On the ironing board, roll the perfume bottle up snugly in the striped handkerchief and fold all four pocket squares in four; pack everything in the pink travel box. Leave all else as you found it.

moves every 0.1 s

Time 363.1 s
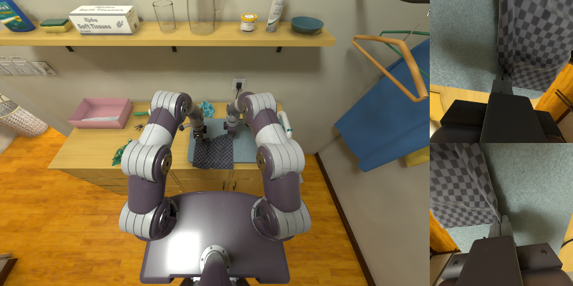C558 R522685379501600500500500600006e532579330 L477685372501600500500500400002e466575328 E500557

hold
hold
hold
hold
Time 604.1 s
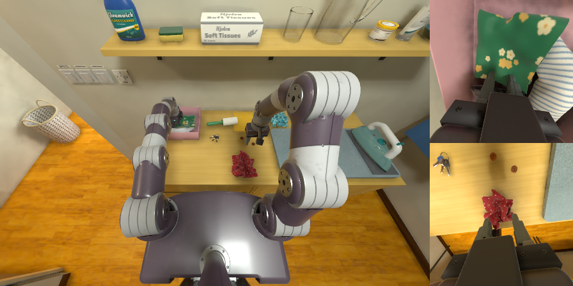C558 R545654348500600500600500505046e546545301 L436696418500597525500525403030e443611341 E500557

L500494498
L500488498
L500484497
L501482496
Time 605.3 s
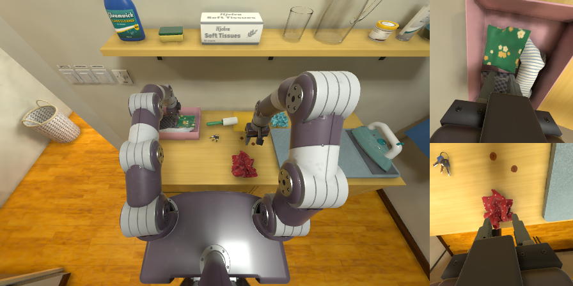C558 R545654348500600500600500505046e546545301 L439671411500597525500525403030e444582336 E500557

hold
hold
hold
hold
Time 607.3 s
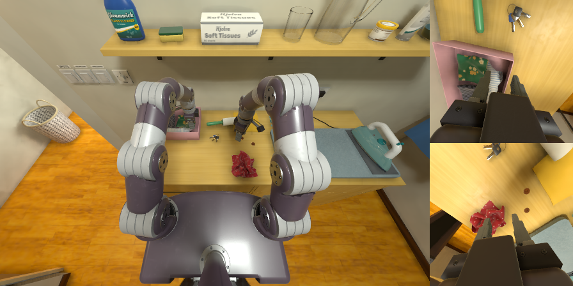C558 R532660362500600500552500585046e539553313 L467666387499600509500509400046e460567326 E500557

R491504508500483500500 L522505483496500499500
R491504508500484500500 L522507482496500499500
R491504507500484500500 L522509482497500500500
R491504507501483500500 L523509483497500500500
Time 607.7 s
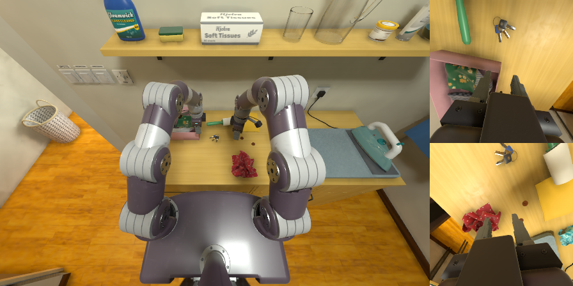C558 R528662365500600499529500596046e537556316 L477669380499600504500504400046e465567325 E500557

R491505507501483500500 L524510483497500500500
R492504507500485500500 L522511483497500500500
R495502504500491500500 L514507489
R498500501 L505501496499501499500
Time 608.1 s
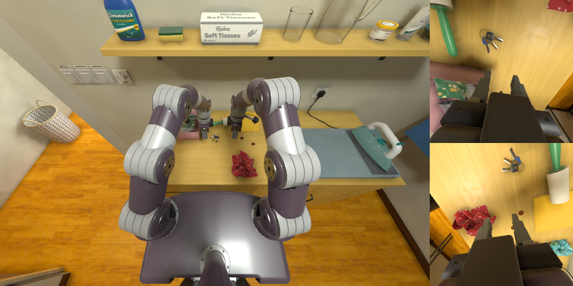C558 R525664368500600500509500600046e535559318 L485673374499600501500501400046e471568324 E500557

hold
hold
hold
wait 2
L500500500
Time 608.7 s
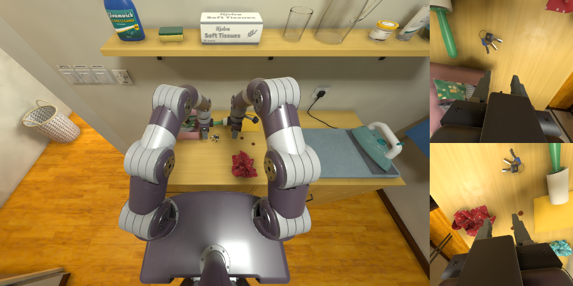C558 R525664368500600500509500600046e535559318 L485673374500600500500500400046e470568325 E500557

hold
hold
hold
B498497500
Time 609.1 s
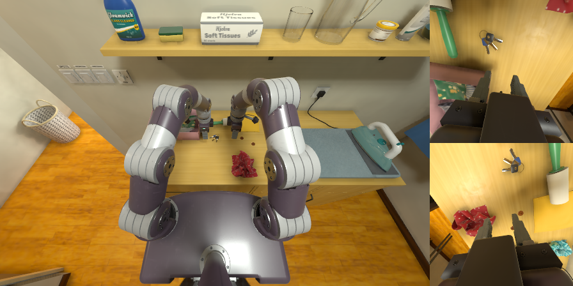C558 R525664368500600500509500600046e535559318 L486673374500600500500500400046e471569325 E500557

B492488500
B485476501
B477465501
B471456501
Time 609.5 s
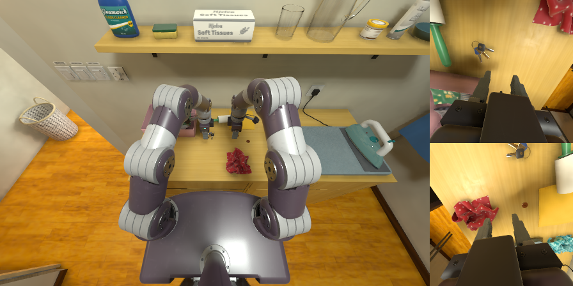C558 R526664367501600500509500600046e534559318 L487673373500600500500500400046e470568325 E500557

B468451501
L500499499 B468450501
B470453500
B474459500
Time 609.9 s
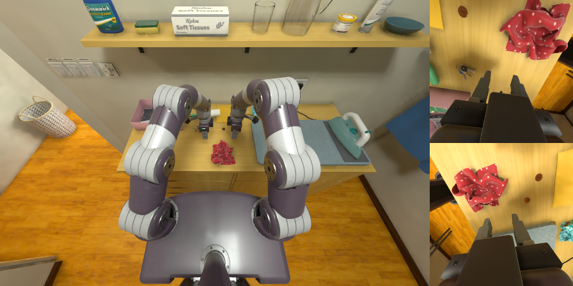C558 R525664369500600500509500600046e532559321 L485673374499600500500500400046e467569327 E500557

B480469501
B487480501
hold
hold
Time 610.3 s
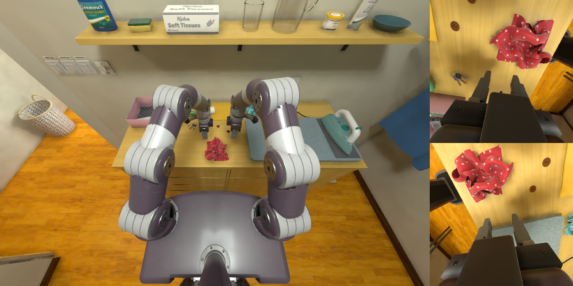C558 R524664369500600500509500600046e533559320 L484673375499600500500500400046e469569326 E500557

hold
hold
hold
hold
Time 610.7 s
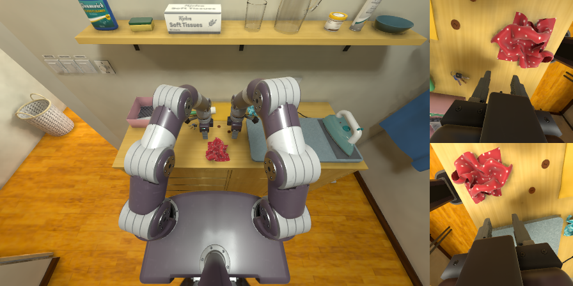C558 R525664368500600500509500600046e535559318 L485673374500600500500500400046e470569325 E500557

hold
hold
hold
hold
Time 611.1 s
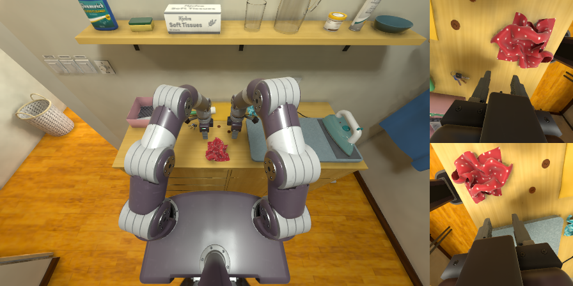C558 R525664368500600500509500600046e535559318 L486673374500600500500500400046e471569325 E500557

L501509499
L502519499
L501524499
L501524500
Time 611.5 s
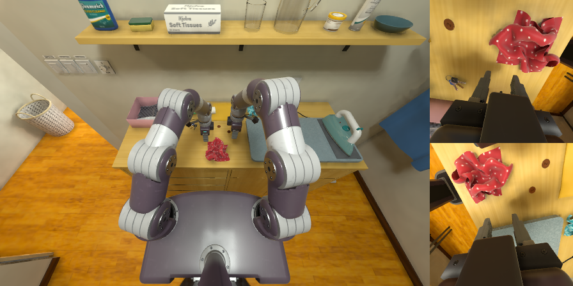C558 R525664368500600500509500600046e535559318 L486681374499600500500500400046e471573327 E500557

L501524499
L501524499
L501524499
L502521500
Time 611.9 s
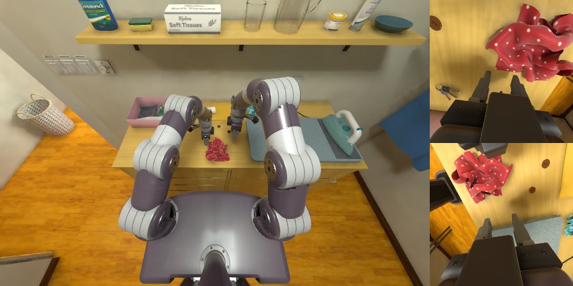C558 R525664368500600500509500600046e535559318 L487692374499600500500500400046e473581330 E500557

L501513500
L500504499
hold
hold
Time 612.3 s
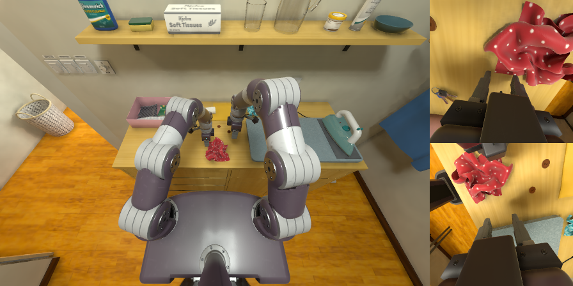C558 R525664368500600500509500600046e535559318 L487694374500600500500500400046e473584331 E500557

L500502499500501500500
L501506498499502499500
L501507497498502499500
L500507497498502500500
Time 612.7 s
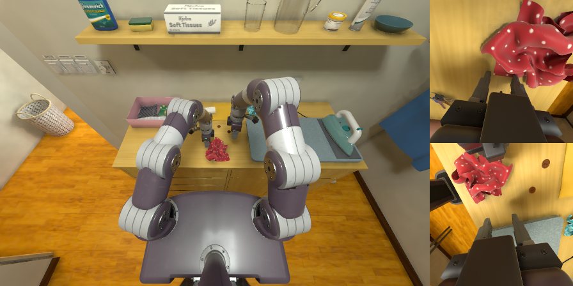C558 R525664368500600500509500600046e535559318 L487697374500600498497498400046e473586332 E500557

hold
hold
hold
hold
L500500499
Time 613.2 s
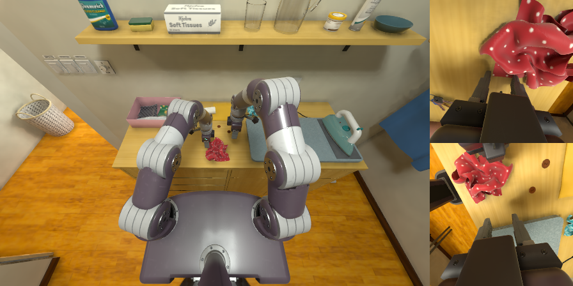C558 R525664368500600500509500600046e535559318 L487698374500600497496497400046e473587332 E500557

hold
hold
L500500499
hold
hold
